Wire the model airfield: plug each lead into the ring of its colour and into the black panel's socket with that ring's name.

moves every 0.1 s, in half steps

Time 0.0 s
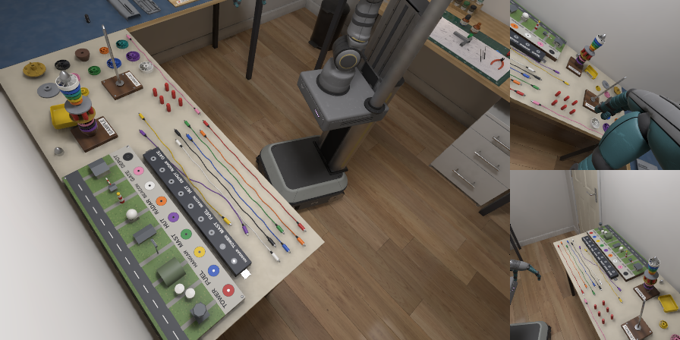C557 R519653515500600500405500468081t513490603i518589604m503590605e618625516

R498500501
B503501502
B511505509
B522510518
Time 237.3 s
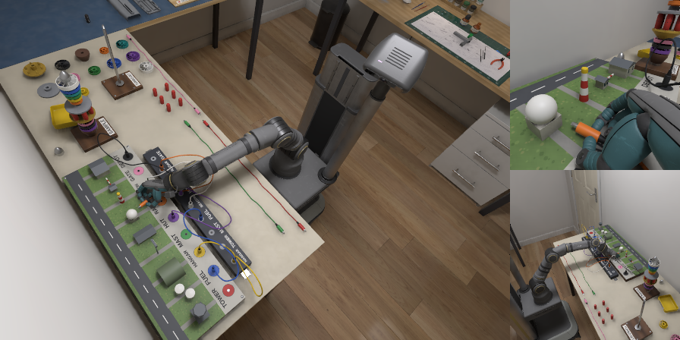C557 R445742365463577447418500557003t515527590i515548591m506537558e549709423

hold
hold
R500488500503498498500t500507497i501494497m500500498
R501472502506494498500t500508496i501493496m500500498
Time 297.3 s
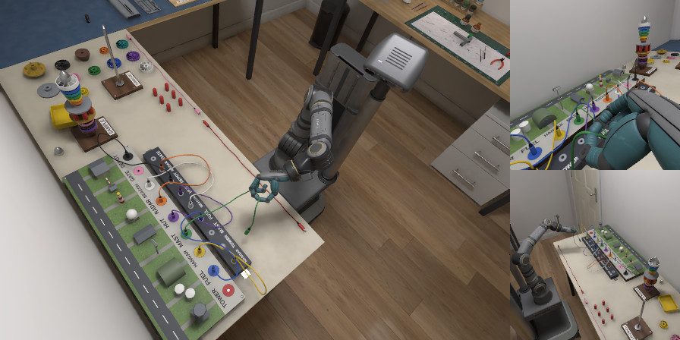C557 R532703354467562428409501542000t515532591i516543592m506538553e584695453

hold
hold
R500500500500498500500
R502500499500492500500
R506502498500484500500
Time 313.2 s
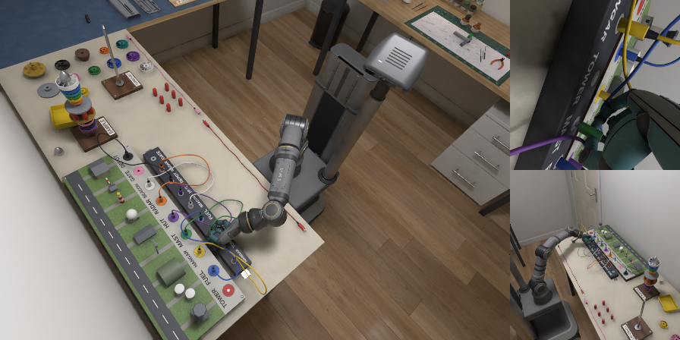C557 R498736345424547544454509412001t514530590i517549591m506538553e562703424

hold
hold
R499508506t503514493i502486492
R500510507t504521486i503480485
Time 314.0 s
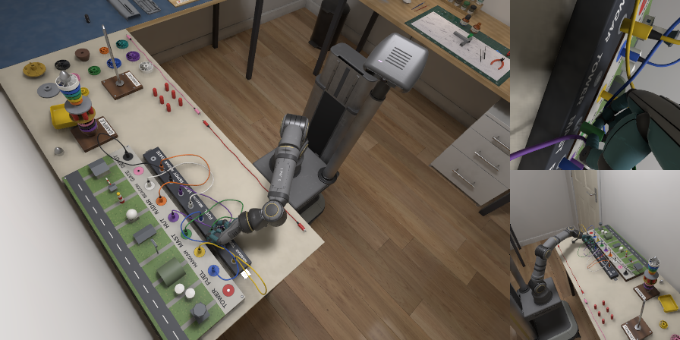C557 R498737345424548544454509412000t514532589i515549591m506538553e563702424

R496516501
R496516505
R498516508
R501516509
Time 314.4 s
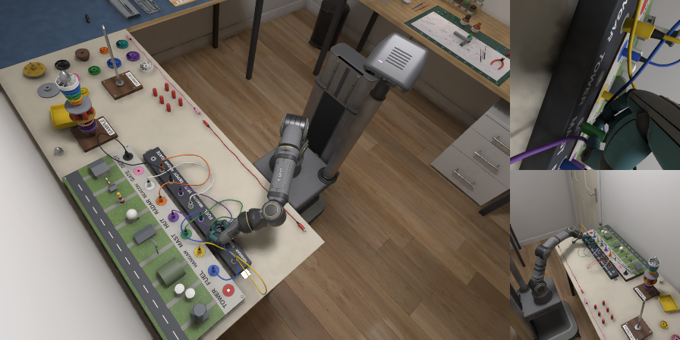C557 R498738345424548544454508411000t513532588i515549591m506538553e563702424

R503518505
R501518502
R500520500
R498518501
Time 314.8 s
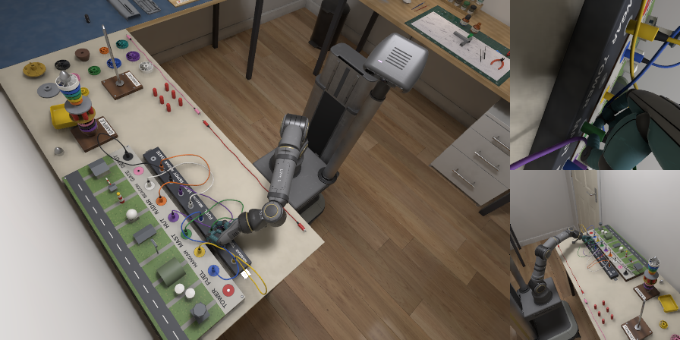C557 R499738345424548544454508412000t513532588i515549591m506538553e563702424

R498514501
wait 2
R498506501t505519488i505479485
R498500501t503509495i503489493m500499504
R498498501t501496502i500501499m500500506
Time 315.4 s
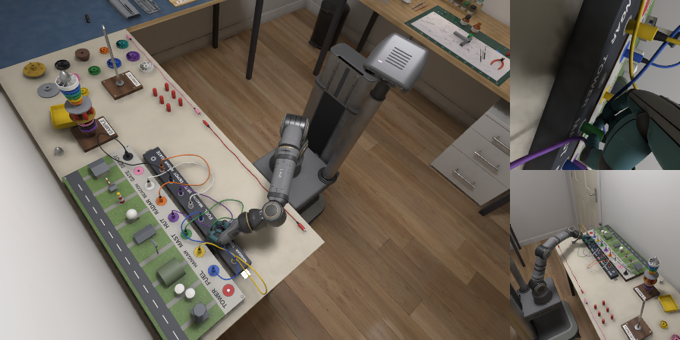C557 R498738345424548544454509412000t514531589i515550591m506537555e563702424

R498498501t500491503i499506500m500499508
R504494499t500491503i499507500
R514490496t500493501i499506501m500500502
R522484490t501498500i500502501m499500502
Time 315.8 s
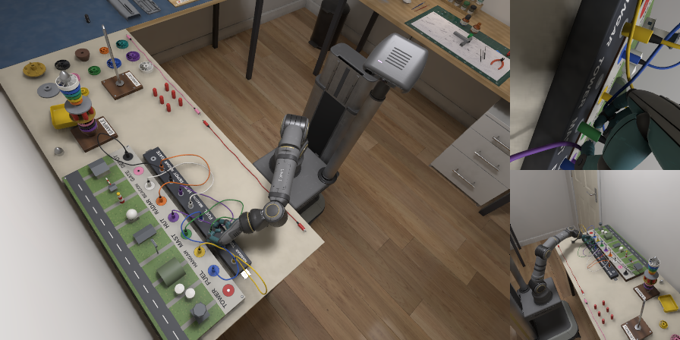C557 R500737345424547544454509412012t514522591i514557592m506537561e563703424

R530476487
R530456492498500497500i500499500m500500501
R532432498496502493500
R536408503492502491500
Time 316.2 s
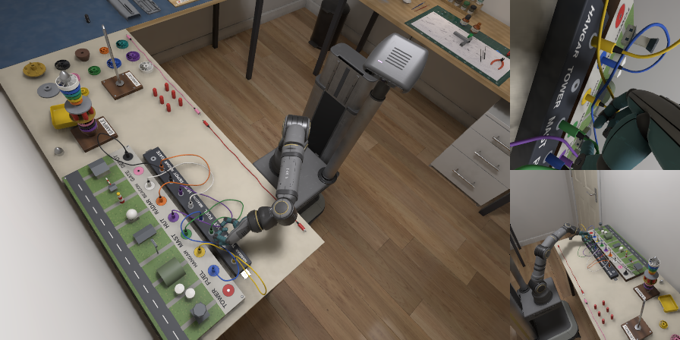C557 R506729343425550544454509412011t515523591i514556592m505536562e564702424

R543398507489504488500
R551406514484506480500
R557424520477508472500i500499499
R558448521473508467500t500501500i500499500
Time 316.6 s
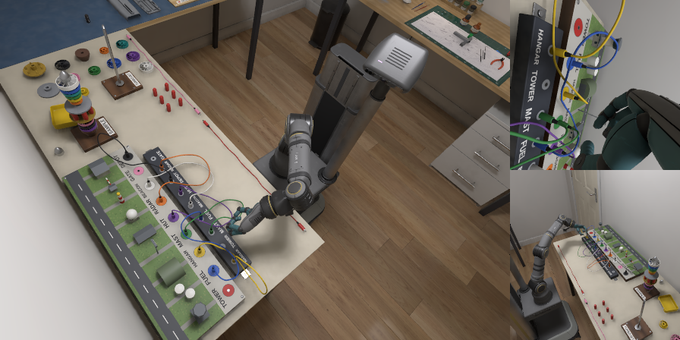C557 R515714345434564540452505412011t515523591i514556591m505536562e566701425

R556468522472508466500t500500499
R553484525472508466500t500501499
R551492526472510466500
R549496527472510466500
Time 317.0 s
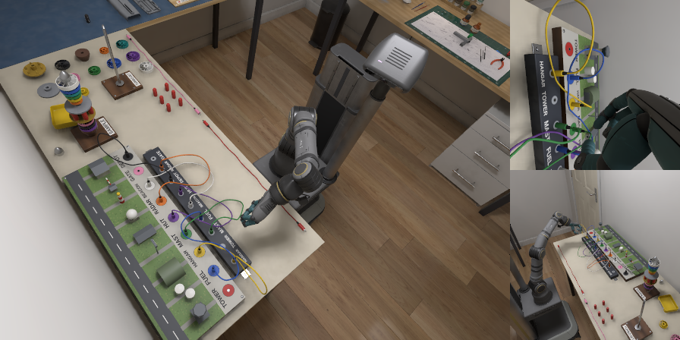C557 R525711349451582530448500415010t515524590i514555592m505536562e569699431

R548498525471510464500
R548500525471510464500
R548500525471510464500
R548500525472508466500
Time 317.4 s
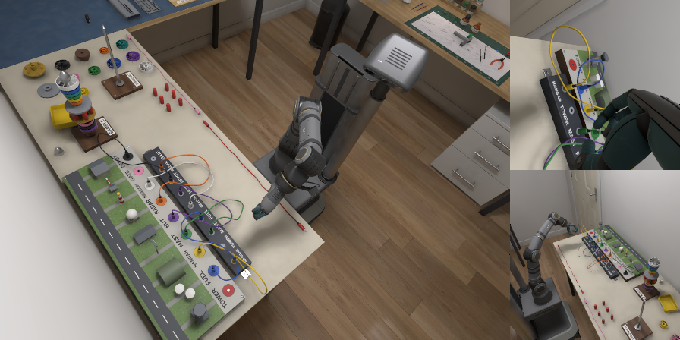C557 R535712353471594517443497418009t515524590i514555592m505536562e573696439

R548500525472508466500
R547500526472508466500t500502500i501497499m500500499
R547500526471510464500t500501501i500499500m499500500
R548502525471510464500
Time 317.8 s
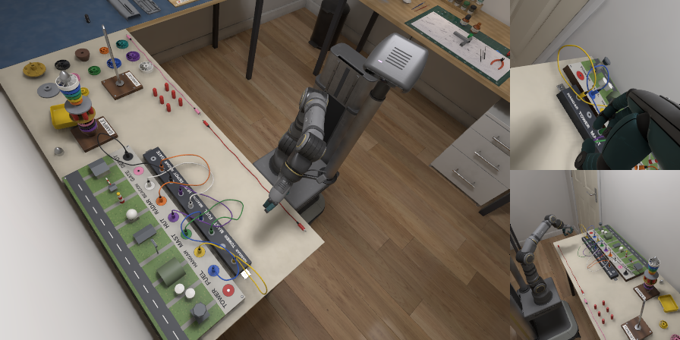C557 R545712357491600500438495422008t515525590i515554592m505536562e579695449

R548506525472510466500t500499500
R548510525472508466500t499500500
R547518524472508466500
R548526521472508466500
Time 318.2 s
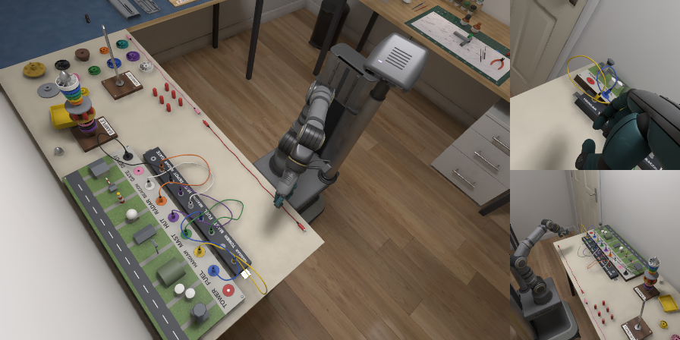C557 R554714360511598483433495426008t514525591i515554592m505536562e586696459

R544532516473508467500
R529524512482506476500e513510542
R513512505t501500500e495504525
R504504502e483500514
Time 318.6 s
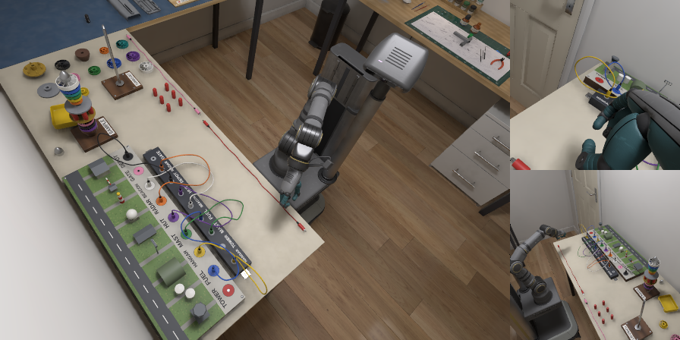C557 R560718362523593472430496429008t514525591i515554592m505536562e590698467

R511520502493502490500e491504523
R525546505484506480500e504512538
R537572504475508471500
R540588502474508469500
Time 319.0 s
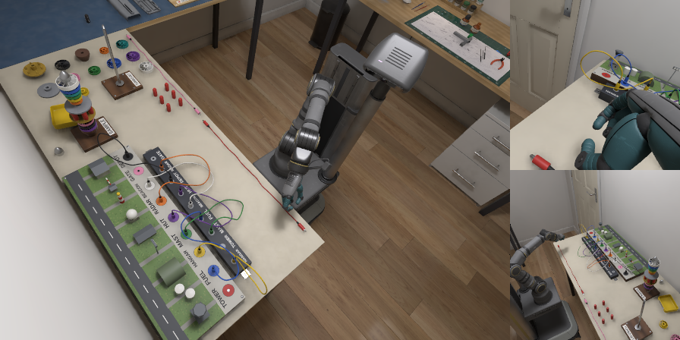C557 R565726362533587462427497432008t515525591i515554592m505536562e590699472

R536588500477508472500
R529578500480506475500
R519552499486504483500
Re489504512
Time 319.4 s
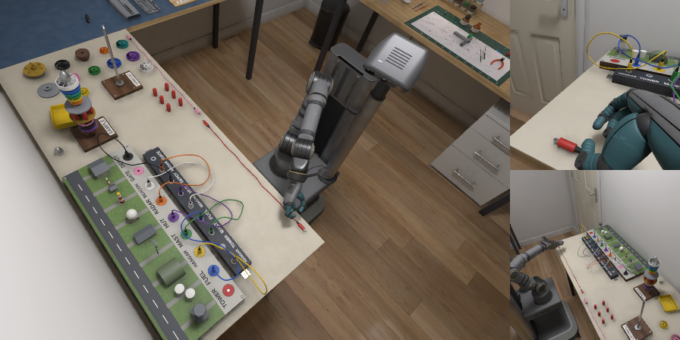C557 R570738361542577451425500434008t515525591i515554592m505536562e590702478

hold
hold
hold
R505510489
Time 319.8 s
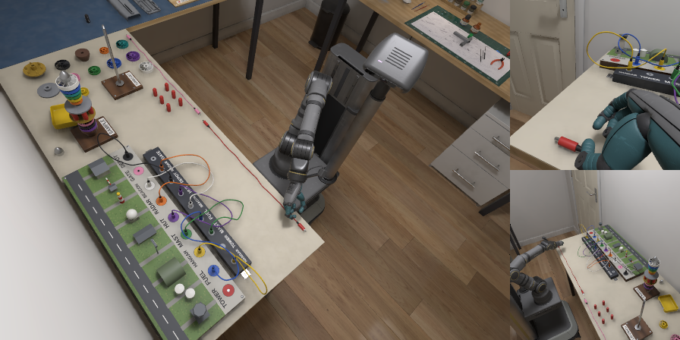C557 R570739361542576451425500434008t515525591i515554592m505536562e589702479

R513522479
R517534472501502502500
R517536472
R513536477
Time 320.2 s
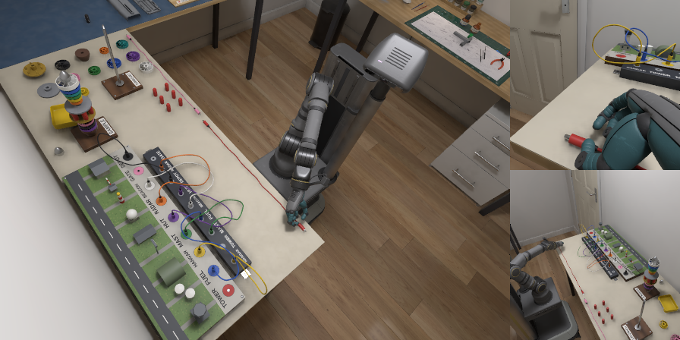C557 R574744357541577451424500435008t515525591i515554592m505536562e589700475

R509536484
R504532492
R502524496
R499514498
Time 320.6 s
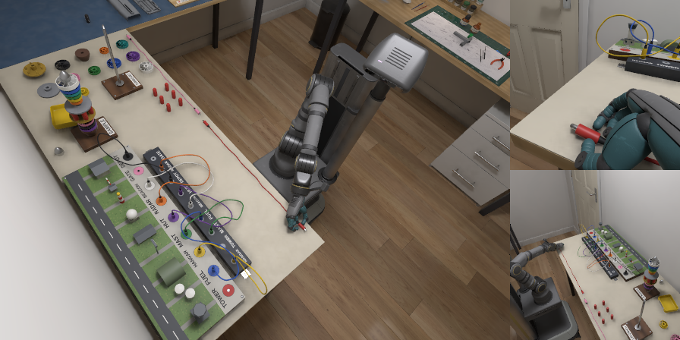C557 R575749355541577451424499435008t515525591i515554592m505536562e589699472

Rm501500500
Rt499500500
hold
Rt499504500i500495500
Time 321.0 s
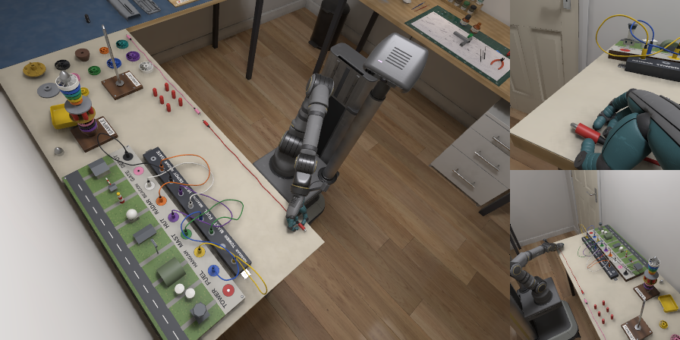C557 R575749355541577451424499435008t515525590i515554591m506536562e589699472

hold
Rt499504500
Rt499498500i501496500
Ri501496501
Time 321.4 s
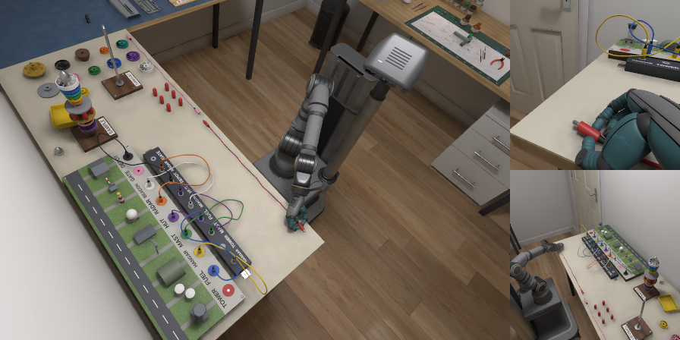C557 R574749355541577451424499435003t516527590i516549591m506536562e589699472

Rt499499500i500499500
R500506500502500499500t499503499i500499499m500500498
Rt499505498i500498498m500500497
Rt499505498i500497498
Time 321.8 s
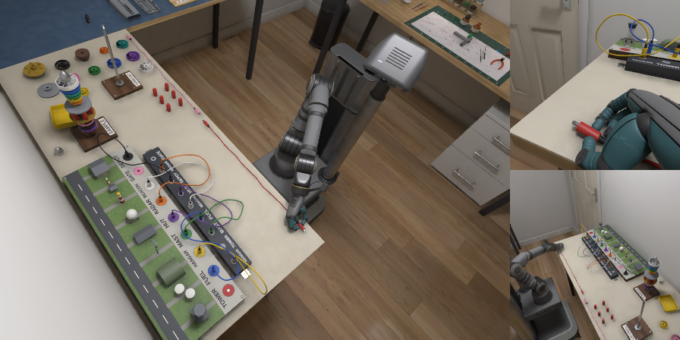C557 R575749355541577451424500435003t516527590i516548591m506536560e589699472

Ri500497499m500500497
R498504501
hold
Rt500504499m500500497
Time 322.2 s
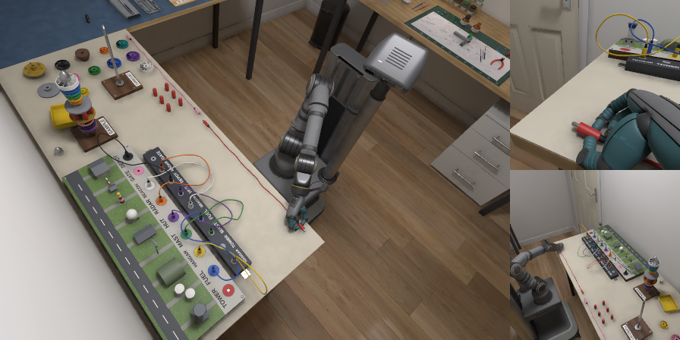C557 R575749355541577451424500435002t515528589i515548590m506537558e589699472

hold
hold
R497484499501500502500t500506498i501494498m500500498
R494464499503498505500t500507497i501493497
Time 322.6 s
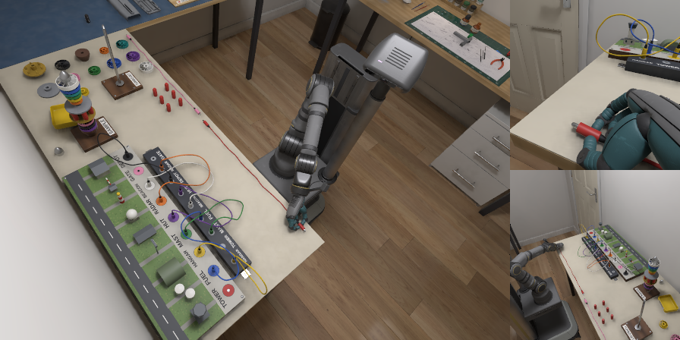C557 R575749355541577451424500435002t515528589i515548591m506537555e589699472

R491444497504494514500t500507498m500501498
R482436495507490522500t501504499i501496498
R477432491510486529500t501503500i501497499
R473432489512484535500t501503499
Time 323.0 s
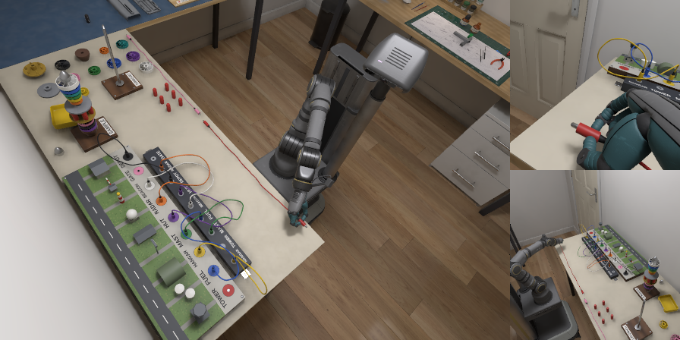C557 R572737354533584458429493430003t515528590i516548591m506538553e590699471

R468434488512484540500m500500501
R465436487512484540500
R459442486512482540500
R454450485513482542500
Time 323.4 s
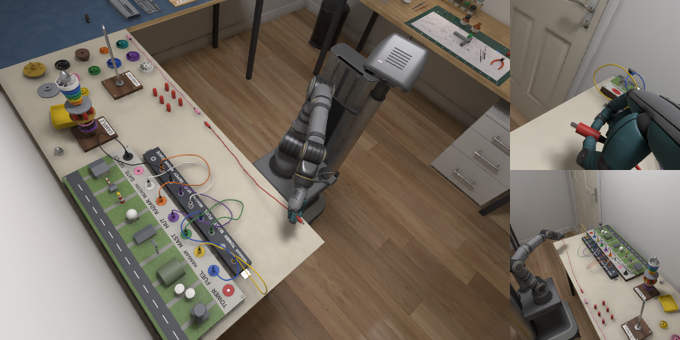C557 R565727352515593468440483422003t515528590i516548592m506538554e588697466

R447460482513482542500
R442466481513482542500i500496498
R436472480512482540500
R433476480513482542500
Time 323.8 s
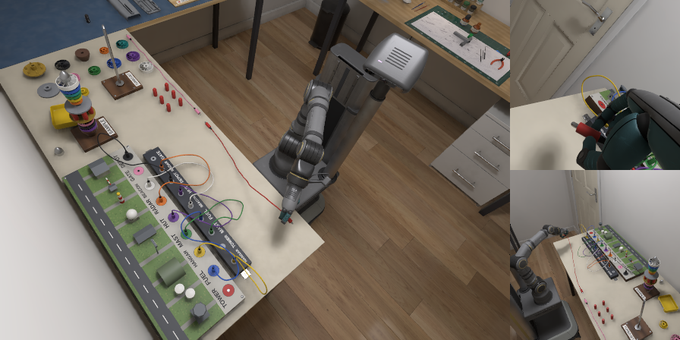C557 R554721349494597476454476414003t515528590i515548591m506538554e585696460

R431480479513482542500t501505498m500500499
R431482479513482542500t501506498i501495497
R431482479512482540500i501494497
R431482479512482540500t501507497i501493496
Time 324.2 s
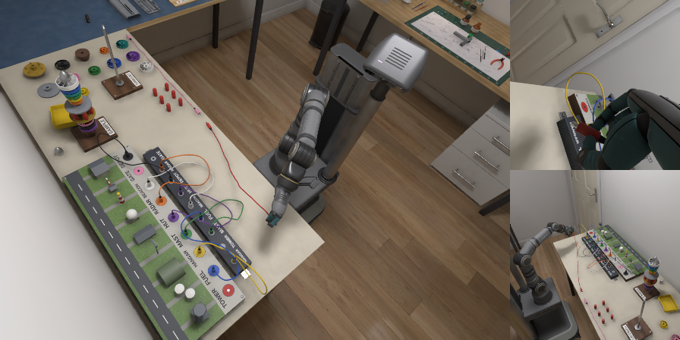C557 R541718346472594483470474408002t515528590i515548591m506538553e581695454

R428482479513482542500t501508497
R428484479512482543500
R429484480512482543500t501509496i501492496
R430486482512482540500
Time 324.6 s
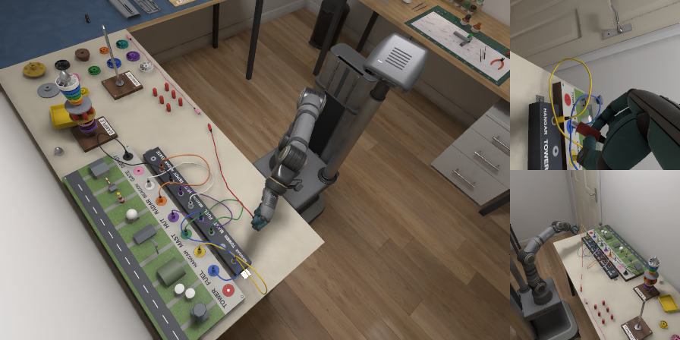C557 R528714342451586486487477404001t516528590i515548591m506538553e577695448

R432488481513482542500
R432496478513482542500
R438510476513482542500
R444524475512482540500
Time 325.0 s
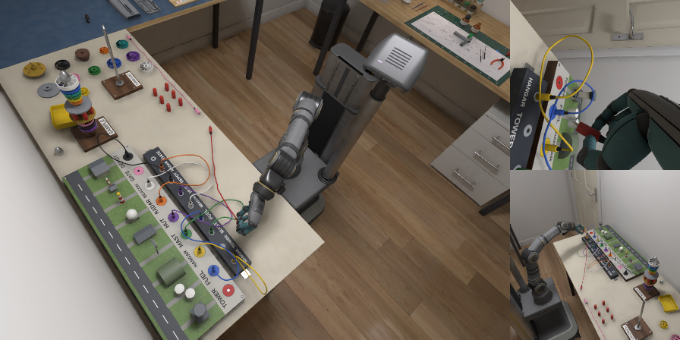C557 R516714339432572486503484401001t516529590i515548591m506538553e574695443

R453546474512484540500
R459562472511484538500t501505498i501494497
R469572475511486534500t501503499i501496498
R477572480508488526500
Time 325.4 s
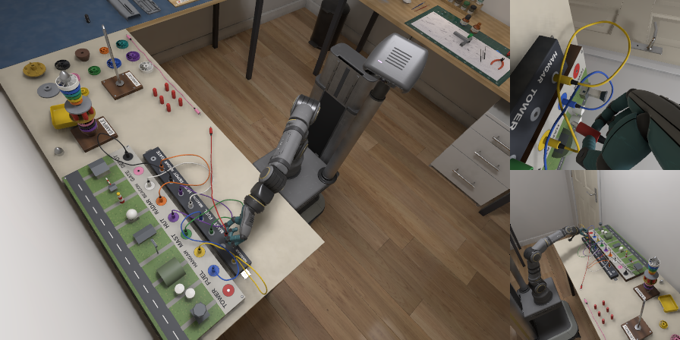C557 R510723334420558484514493401002t516528590i515548591m506538553e571696440

R487562487505492518500m500500501
R494550492
R498530497
R497514499500498500500
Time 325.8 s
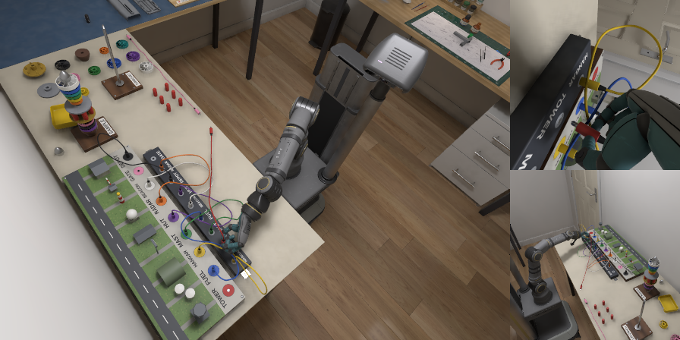C557 R508732332416552483518496402002t516528591i516548591m506538554e571697438

R498504501
hold
hold
hold
hold
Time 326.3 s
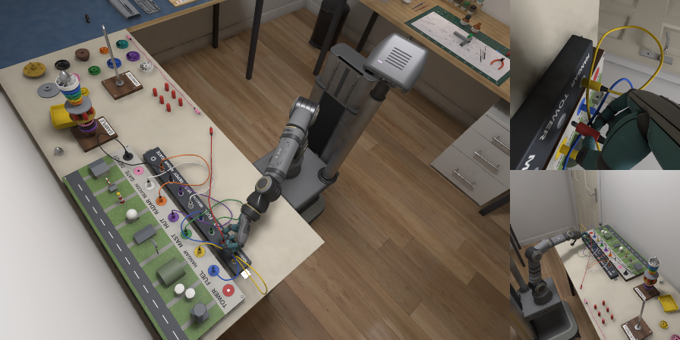C557 R508732332417552482519496402002t516528591i516548591m506538554e571697438

R498498501
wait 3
R498504501509500503500
R500508500517500508500
R499512498520500508500
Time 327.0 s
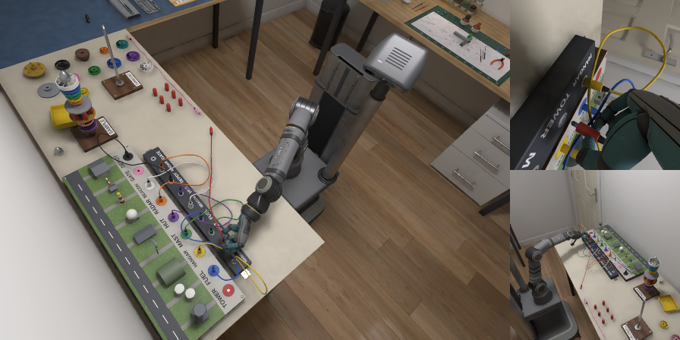C557 R508733333416552485519501402002t516528591i516548591m506538554e570697437

R499512498514500507500t499504498
R498510501
R498510501
R497508499
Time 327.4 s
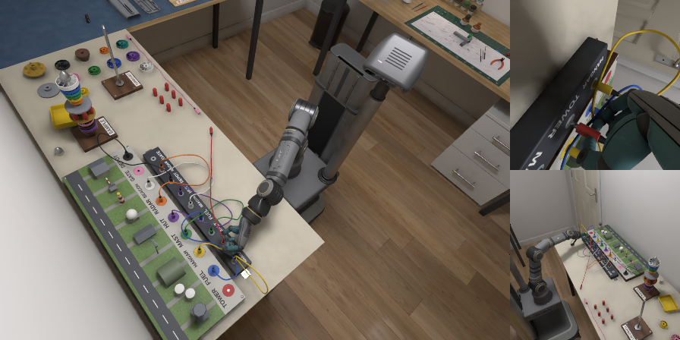C557 R508735333414550488518508402002t515528590i516548591m506538554e570697436

R496506498
R497504499
R500504500
R501504502
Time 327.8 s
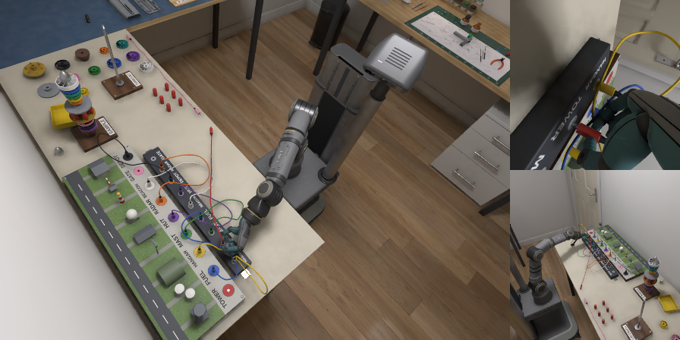C557 R508736332414550488519508402002t515528590i516548591m506538554e570697436

R501504504t501505498
R499504506t501506498i501495498
R494506506i501494497m500500499
R491506501t501507497i501493497
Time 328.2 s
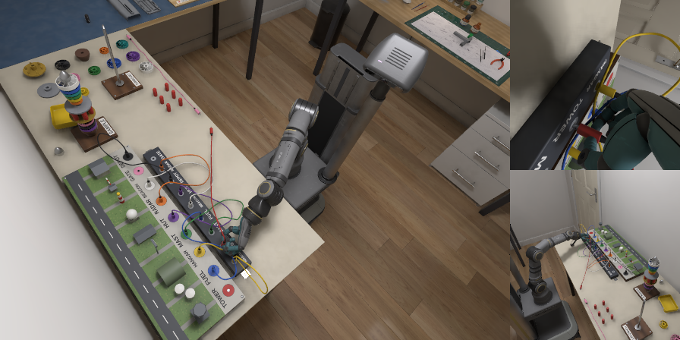C557 R508736333414550487519507402002t514528590i516548591m506538554e570697436

R489506498t501508497i501492496
R492506496t502509496
R498506497
R500506500
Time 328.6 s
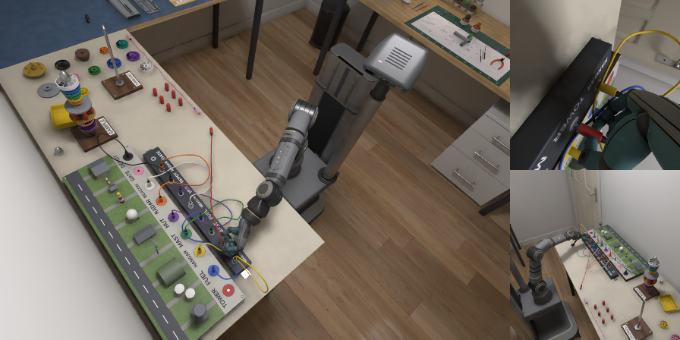C557 R507736332414550488519507402001t514529590i515548591m506538553e570697435

R501506504t502508497
hold
R495506503
hold
